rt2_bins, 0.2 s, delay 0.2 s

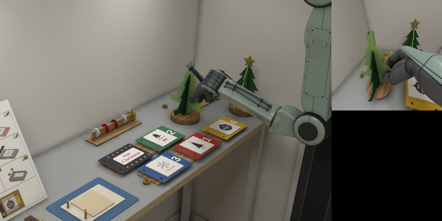R 190 -456 97, 25 -60 -76, -89 -45 6, 0, tips 20 45 148, 31 63 150, 8 62 150, -13 52 67. Camera 979 1017 862, -37 -82 -44, -92 39 5

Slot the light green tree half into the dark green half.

0 128 128 126 128 128 128 255 128 128 128 128 128 128 128 128 128 128 128 128
